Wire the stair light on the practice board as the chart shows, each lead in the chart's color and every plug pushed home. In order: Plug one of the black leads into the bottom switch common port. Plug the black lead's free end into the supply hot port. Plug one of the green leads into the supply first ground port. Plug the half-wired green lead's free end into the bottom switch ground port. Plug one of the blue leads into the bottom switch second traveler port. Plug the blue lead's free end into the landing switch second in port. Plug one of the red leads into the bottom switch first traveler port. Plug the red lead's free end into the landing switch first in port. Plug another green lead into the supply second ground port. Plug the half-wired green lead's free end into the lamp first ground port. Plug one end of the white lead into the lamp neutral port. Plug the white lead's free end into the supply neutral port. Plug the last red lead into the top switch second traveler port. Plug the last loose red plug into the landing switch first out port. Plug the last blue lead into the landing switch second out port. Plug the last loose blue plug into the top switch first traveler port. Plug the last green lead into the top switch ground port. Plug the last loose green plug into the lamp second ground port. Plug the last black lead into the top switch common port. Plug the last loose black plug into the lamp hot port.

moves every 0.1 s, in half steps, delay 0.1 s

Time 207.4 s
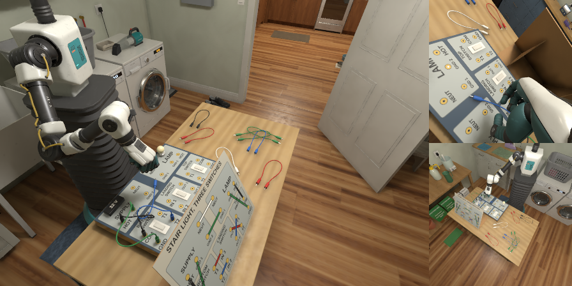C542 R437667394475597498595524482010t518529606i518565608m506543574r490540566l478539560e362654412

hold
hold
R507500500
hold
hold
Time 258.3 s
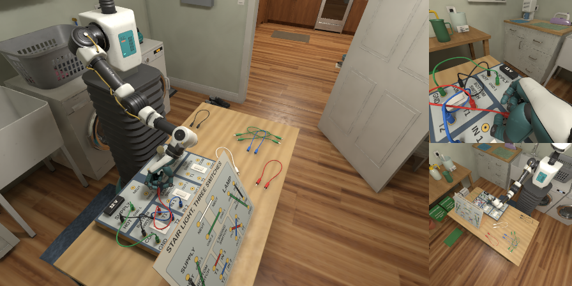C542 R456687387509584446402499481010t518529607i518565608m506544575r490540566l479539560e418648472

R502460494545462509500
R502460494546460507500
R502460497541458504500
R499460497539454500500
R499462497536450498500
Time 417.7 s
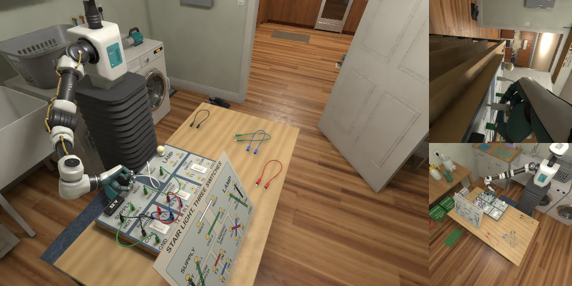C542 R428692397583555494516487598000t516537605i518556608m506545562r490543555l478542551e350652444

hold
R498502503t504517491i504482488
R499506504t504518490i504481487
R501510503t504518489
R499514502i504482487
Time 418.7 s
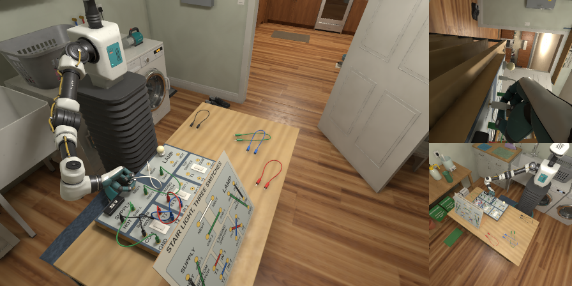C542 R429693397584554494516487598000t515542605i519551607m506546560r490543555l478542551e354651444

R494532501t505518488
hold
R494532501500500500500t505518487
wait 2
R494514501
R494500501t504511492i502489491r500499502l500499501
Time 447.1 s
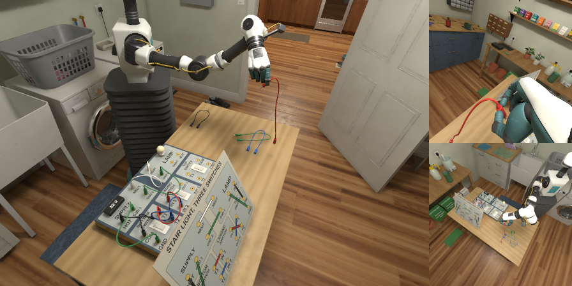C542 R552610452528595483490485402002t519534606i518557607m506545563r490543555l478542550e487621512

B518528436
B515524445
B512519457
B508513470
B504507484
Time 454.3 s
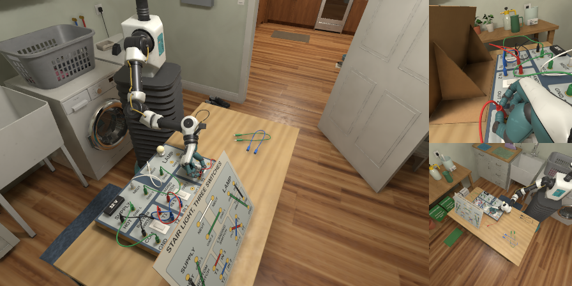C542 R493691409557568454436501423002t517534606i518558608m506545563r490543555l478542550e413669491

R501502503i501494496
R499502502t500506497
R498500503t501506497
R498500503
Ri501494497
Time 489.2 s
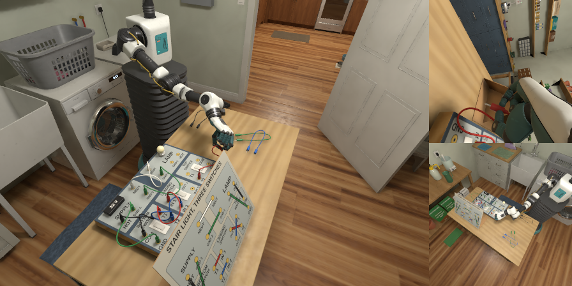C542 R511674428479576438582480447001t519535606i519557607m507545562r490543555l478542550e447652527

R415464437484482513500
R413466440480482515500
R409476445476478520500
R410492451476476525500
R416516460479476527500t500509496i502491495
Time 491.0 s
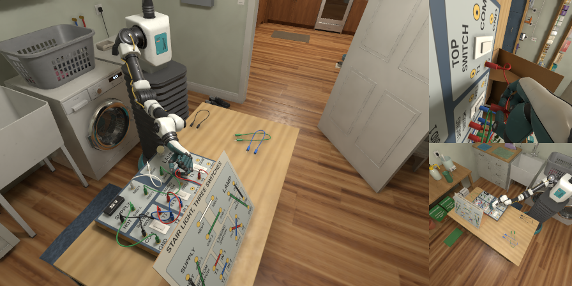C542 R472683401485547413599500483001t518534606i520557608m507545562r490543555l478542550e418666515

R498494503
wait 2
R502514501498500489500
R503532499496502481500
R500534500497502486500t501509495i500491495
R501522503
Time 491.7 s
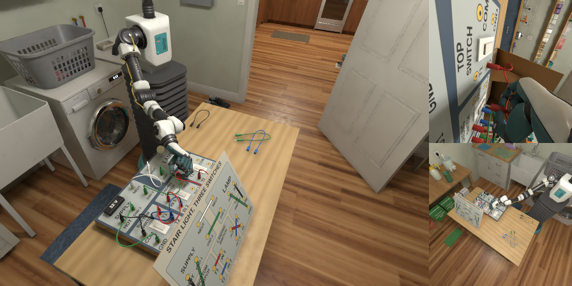C542 R472686401488547413598493483001t518534606i520557608m507545562r490543555l478542550e417667516

Rt501509496
R499500504
hold
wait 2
R499496502
R497496501t501508496i502492496
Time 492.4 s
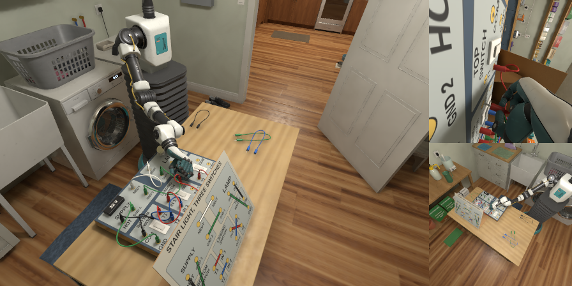C542 R472690400489547412598491483001t518535606i518556608m507545562r490543555l478542550e417668516

R496498502
R498502503t500507497
R499504504
R502502504501500498500
R501502506508500498500t501507497
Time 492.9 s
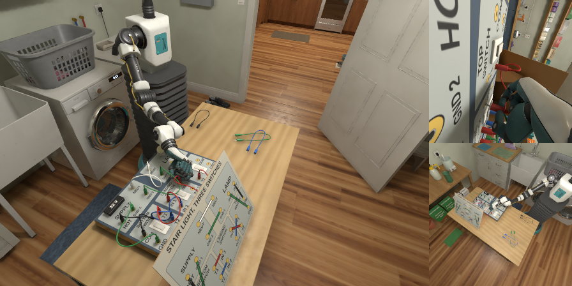C542 R472691400489547412598491483001t518534606i520557608m507545562r490543555l478542550e417668516

R502500508516500499500i500493497
R502500508513500499500
hold
Ri502492496
Rt502509496i502491495
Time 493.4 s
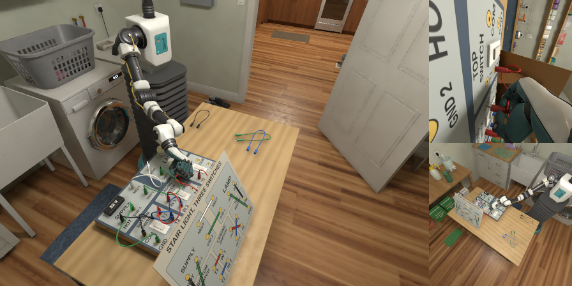C542 R472692401489554416598491482001t517534606i518557608m507545562r490543555l478542550e418666515

Rt502512494i502488493m500500501r500500501l500500501
R499502504t503517490i503483489
R498508506t503520488i502481486
R497514505t504521487i500480485
R498514503
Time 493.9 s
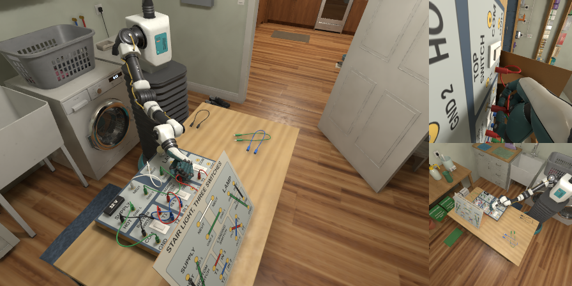C542 R473692401489554416598491482001t516535606i520557609m507545563r490543556l478542551e418667515

R499516504t506520488m500500499
R499518504
R499522504
R498524503
R498524503
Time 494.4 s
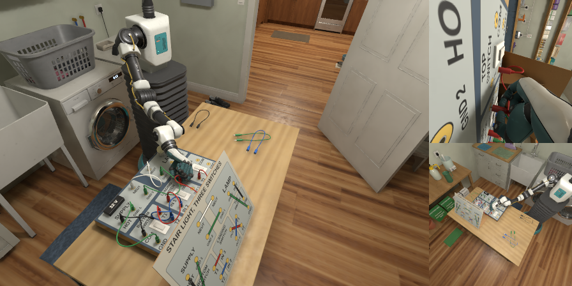C542 R472694401490553416598491482001t516535606i519557609m507545562r490543556l478542551e418667515

hold
hold
hold
R498514503
R498504503
R498496503
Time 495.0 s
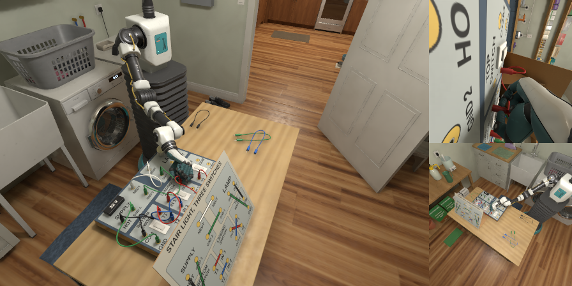C542 R472695401490553416598491482001t516535606i519557609m507545562r490543556l478542551e418667516

R498492503
R498490503500500500500
Rt506518490i504481486r500500499
Rt505514493i503485489l500500499
Rt505513494i503486490
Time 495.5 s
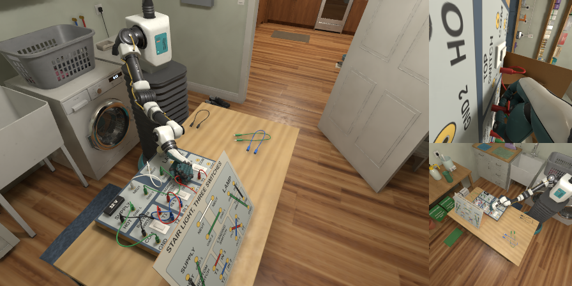C542 R472695401489554417598491482001t517535606i519557609m507545562r490543556l478542551e417667516

R499492504t504515492i503484488
Rt503512494i503487491
Rt501504498i501495497
Rt499499500i499501500
Rt500497500i500503500
Rt500495500i500505500
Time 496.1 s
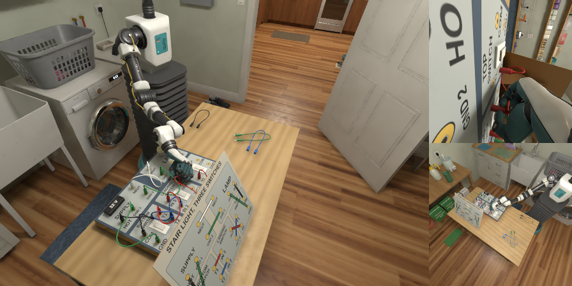C542 R472694402489554417598491482002t517534606i518558609m507545562r490543555l477542550e417667516

Rt500492502i499508499m500499505r500497503l500499501
Rt500497500m500499506r500498506l500499504
Ri499503499m500501507r500499505l501498507
Rm500500506r500501505l501499504
Ri500499500m500500505r500499505
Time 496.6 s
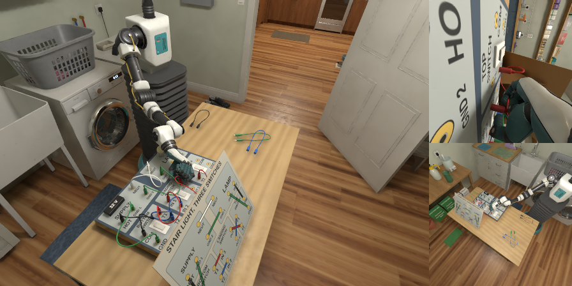C542 R472694401489554417598491482011t517529607i517566608m507545569r490541561l478540556e417667516

Rm499499504l500500502
Rr500499503
R499494504m500500501
R501490513l501499502
R501482523
R505468532
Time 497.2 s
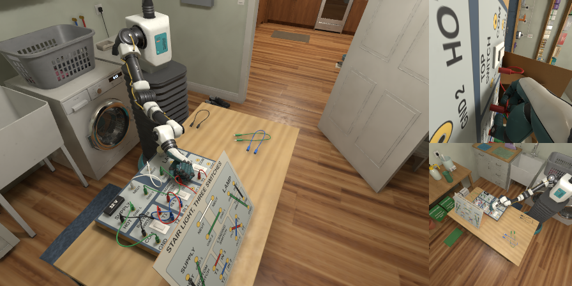C542 R472693402489554417598491482010t517529606i517565608m506544574r490540566l478540558e417668516

R504452537
R505436532
R505422525
R504408515501502496500
R503398509504506491500
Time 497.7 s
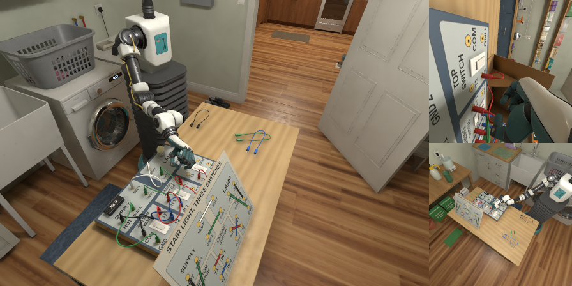C542 R473680410489554417598491482010t517529606i517565608m506544574r490540566l479539559e414672519

R504392512507512486500
R509392523510518482500
R517416546515524486500
R522450566518528491500
R524492582521532497500
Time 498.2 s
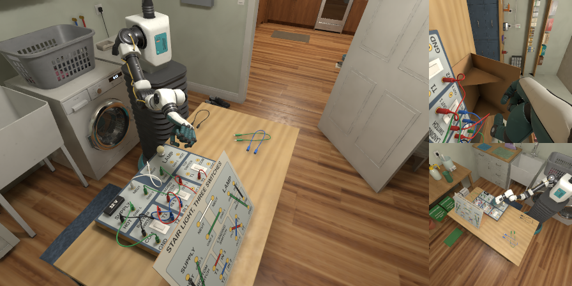C542 R475655415486562423593481469010t517529606i517565608m506544574r490540566l479539559e421666517

R522530588521532505500
R522562581517530507500
R521578565514526507500
R517576546510520507500
R514554526507514505500
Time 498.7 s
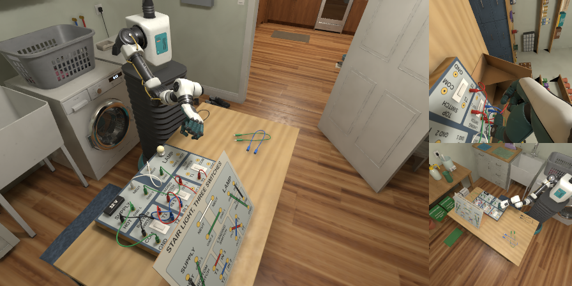C542 R480666436466573441581491442010t517529606i517565608m506544574r490540566l479539559e434670531

R507530515
R503506507
hold
hold
B500499503
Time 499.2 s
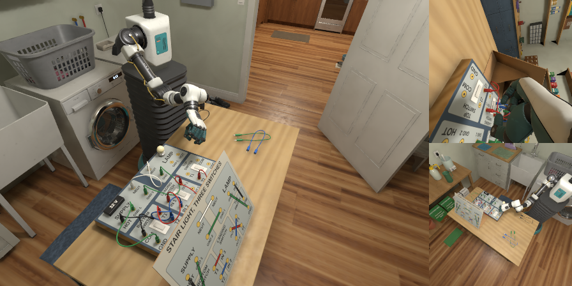C542 R482673440461574445577494437010t517529606i517565608m506544574r490540566l479539559e435671534

B500496513
B500491527
B501486541
B501482554
B501479562
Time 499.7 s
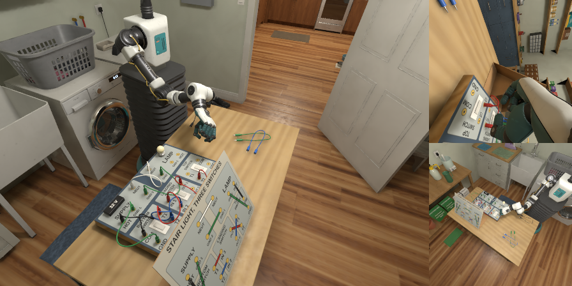C542 R495673443467574442583494445010t517529606i517565608m506544574r490540566l479539559e439671533

B501477569
B502476572
B502476572
B502477569
B501479563
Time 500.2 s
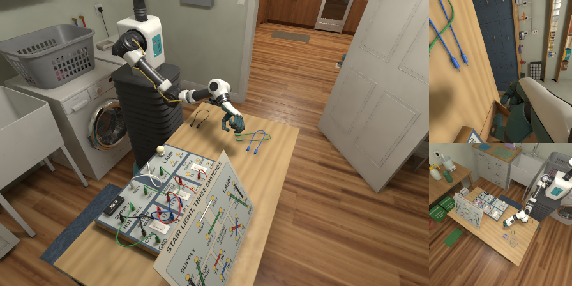C542 R529673459483574435595494468010t517529606i517565608m506544574r490540566l479539559e451671531

B501482554
B501486543
B500491528
B500495515
hold
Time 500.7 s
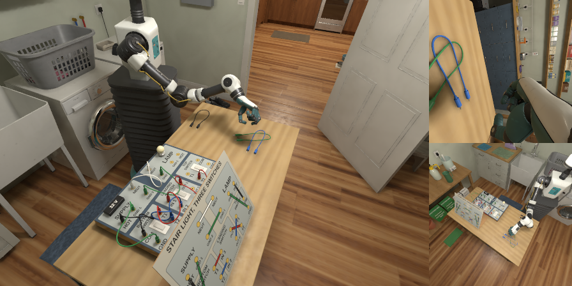C542 R548674473494574433599494484010t517529606i517565608m506544574r490540566l479539559e460671532

hold
hold
hold
R503522502501508503500
R507548505502518504500
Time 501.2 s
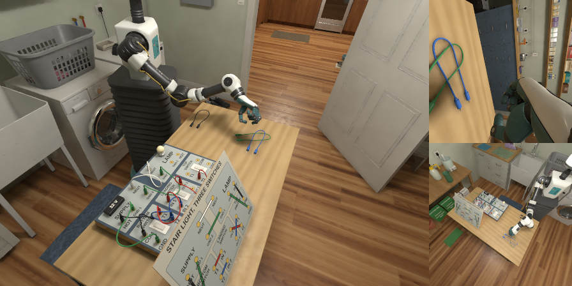C542 R548674473493574433598494484010t517529606i517565608m506544574r490540566l479539559e461671532

R512580511501526506500
R511598515500530507500
R508600517498526506500
R503586514498518503500
R499564509499508502500
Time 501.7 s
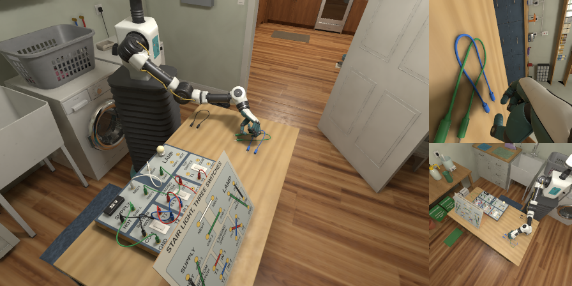C542 R551697476474573437592500461010t517529606i517565608m506544574r490540566l479539559e464668535

R498538503
R499516502
hold
hold
hold
R497494479504500498500
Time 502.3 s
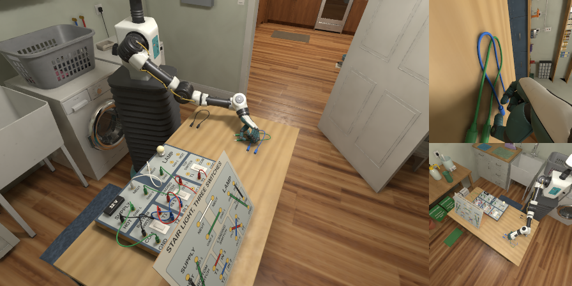C542 R551705477472573438591500460010t517529606i517565608m506544574r490540566l479539559e465667535

R496492456505498496500
R496496453505498496500
R497504469504498498500
R497512486
R498516499
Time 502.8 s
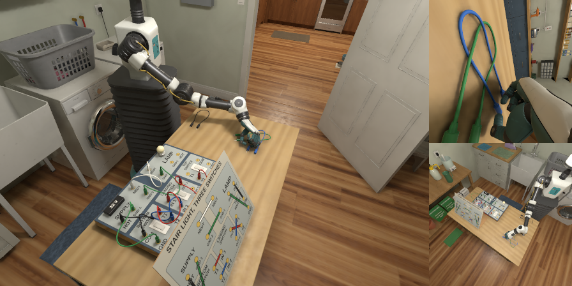C542 R550706468474576440592500461010t517529606i517565608m506544574r490540566l479539559e465666530

R498512503
hold
hold
hold
Rt500505500i500495500
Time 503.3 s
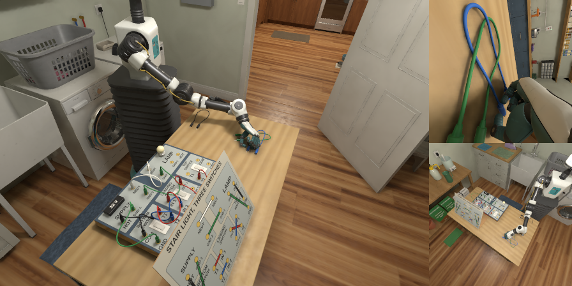C542 R550708467475576440592499461010t517529606i517565608m506544574r490540566l479539559e465666529

hold
hold
Ri500495500
Rt500501500
Rt500497500i500495500
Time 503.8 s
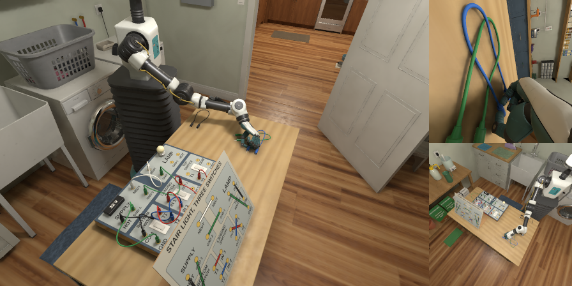C542 R551708467475576440592499461003t517534606i518560608m507544574r490540566l479539559e465666529

R495502504502500501500t501501498i501497498
Rt501509495i502491495m500500497r500500497l500501498
Rt502517491i503486491l501500497
Rt502517491i503485491m500500497r500500497l501500497
Rt502518490i503483490m500500497r500500497l501500498
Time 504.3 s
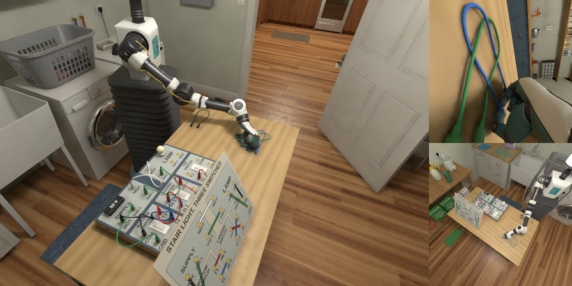C542 R551708467475577441592500461002t518534605i519558607m507544571r490540564l479539557e465666529

Rm500500497r500500497l500500498
Rt502518490m500500497r500500497l500500498
Rm500500497r500500497l500500498
hold
R498500503i503483489m500500497r500501497l500501498
R498496503
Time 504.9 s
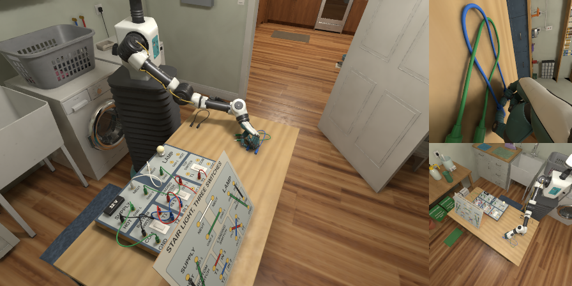C542 R551708467475577441592500461001t518535606i519558608m507544566r491540559l479540553e465666529

R498486503
R498472503t502517491i503484490m500501498r499501499l500501499
R498456503t501512494i502488493m500501498r499501499l500501499
R497444505501500498500t501508496i502492495m500501498l500501499
R500434507504500498500i502492495r500501499l500501499
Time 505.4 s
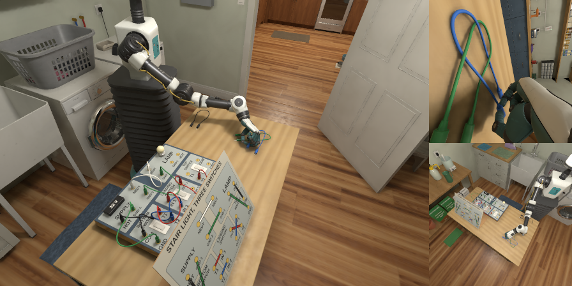C542 R550702467475577441592500461002t518535606i519558608m507545563r490541557l478541551e465666529

R502426508507500497500r500502499
R504420512509500497500
R503420514512500493500
R504422515515500493500
R506426516516502494500
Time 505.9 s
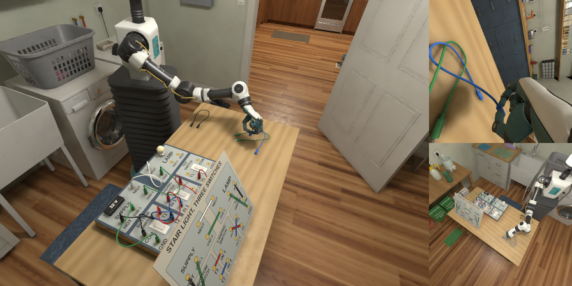C542 R552683470479582448592499461002t518535606i520558608m507545562r490543556l478542551e467663529

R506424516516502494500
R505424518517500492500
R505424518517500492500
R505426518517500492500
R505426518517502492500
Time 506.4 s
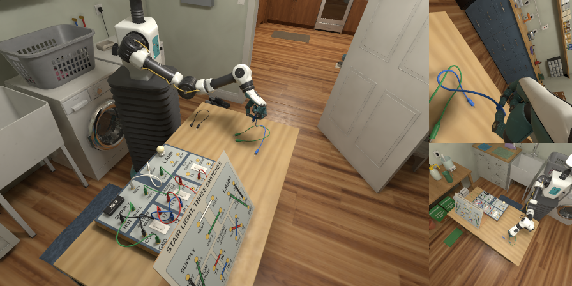C542 R554665475484591461592500461002t518535606i520558608m507545562r490543556l478542551e472655528

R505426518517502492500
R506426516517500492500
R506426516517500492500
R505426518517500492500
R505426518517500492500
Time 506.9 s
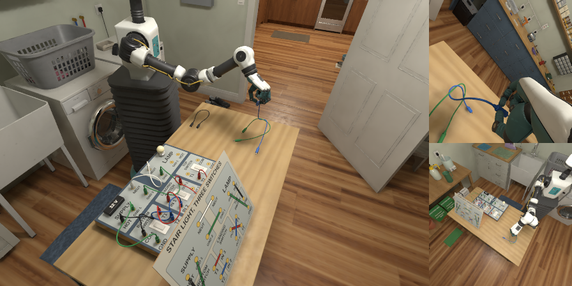C542 R556646479490597477592500460002t518535606i520558608m507545562r490543556l478542551e477643525

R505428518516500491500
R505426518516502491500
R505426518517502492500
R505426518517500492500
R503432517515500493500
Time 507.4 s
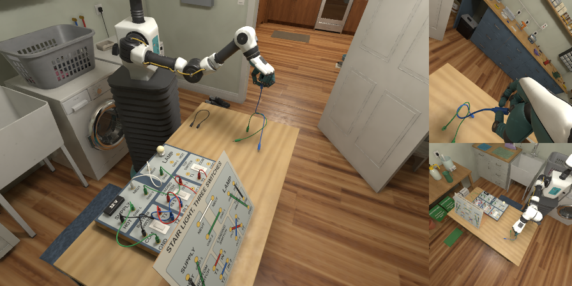C542 R558627484497600492591500459002t518535606i520558608m507545562r490543556l478542551e481629523

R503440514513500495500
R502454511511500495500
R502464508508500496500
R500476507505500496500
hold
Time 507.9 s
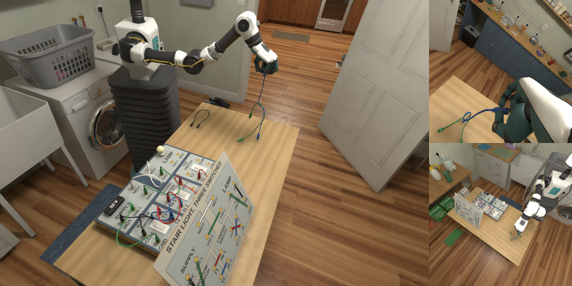C542 R560615487501600503591500459002t518535606i520558608m507545562r490543556l478542551e482618522

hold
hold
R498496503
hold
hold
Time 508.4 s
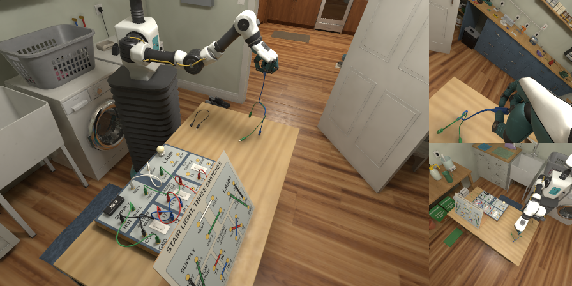C542 R560615487502600503591500459002t518535606i520558608m507545562r490543556l478542551e482617522

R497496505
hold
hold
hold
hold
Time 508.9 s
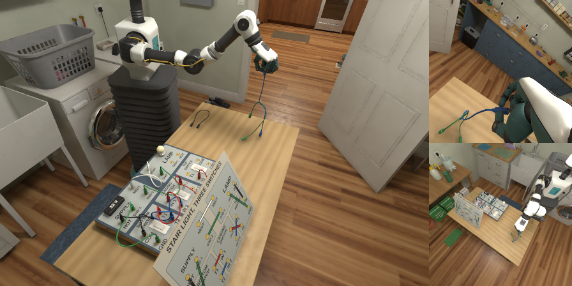C542 R559615487502600503591500459002t518535606i520558608m507545562r490543556l478542551e482617522

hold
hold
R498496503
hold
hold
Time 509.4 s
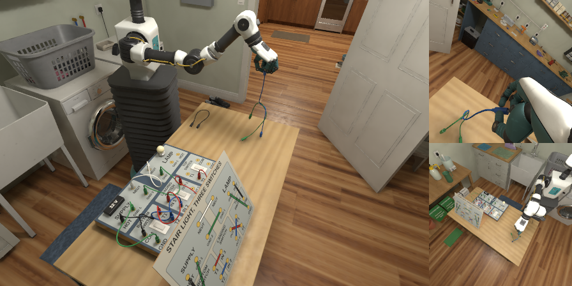C542 R560615487502600503591500459002t518535606i520558608m507545562r490543556l478542551e482617522

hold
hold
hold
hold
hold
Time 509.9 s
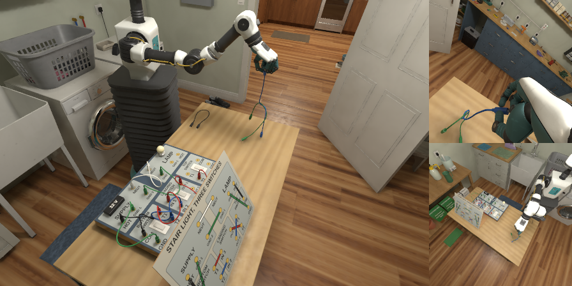C542 R560615487502600503591500459002t518535606i520558608m507545562r490543556l478542551e482617522

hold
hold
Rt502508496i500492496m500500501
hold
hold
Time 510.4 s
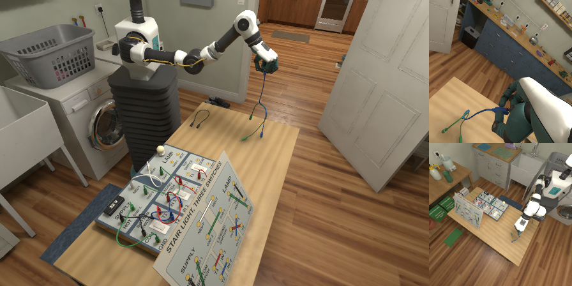C542 R560615487502600503591500459002t519534606i519558608m507545562r490543556l478542551e482617522

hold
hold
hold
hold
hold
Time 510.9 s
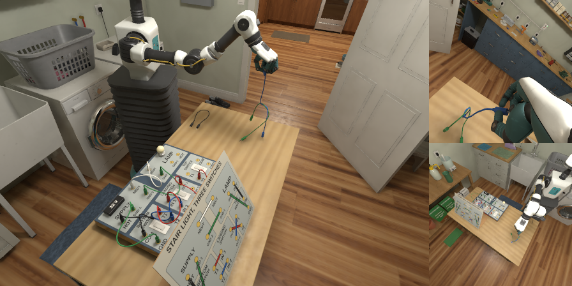C542 R560615487502600503591500459002t519534606i518558608m507545563r490543556l478542551e482617522

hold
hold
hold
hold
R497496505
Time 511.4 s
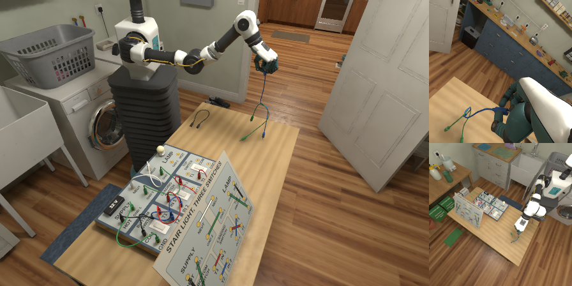C542 R560615487502600503591500459002t519534606i518558608m507545563r490543556l478542551e482617522

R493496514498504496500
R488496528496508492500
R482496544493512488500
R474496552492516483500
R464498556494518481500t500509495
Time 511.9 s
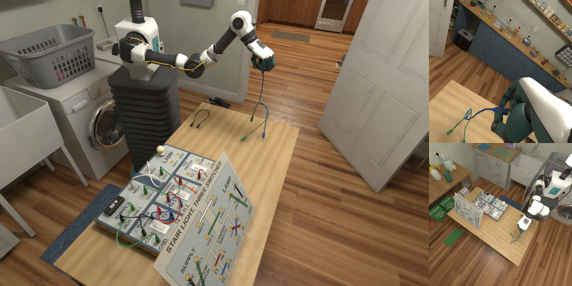C542 R557615493509600499588492453002t519534606i518558608m507545563r490543556l478542551e482624526

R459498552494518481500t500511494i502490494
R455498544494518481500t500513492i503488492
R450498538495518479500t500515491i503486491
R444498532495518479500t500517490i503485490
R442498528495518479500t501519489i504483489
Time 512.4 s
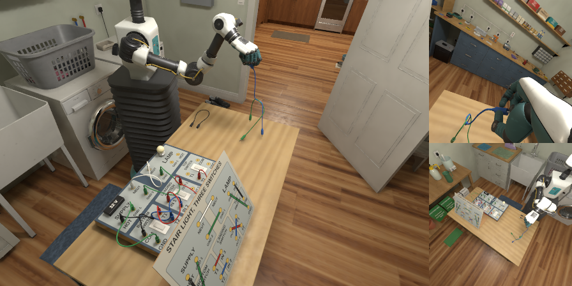C542 R546615505528596491575473440002t519535606i519558608m507545563r490543556l478542551e480642540

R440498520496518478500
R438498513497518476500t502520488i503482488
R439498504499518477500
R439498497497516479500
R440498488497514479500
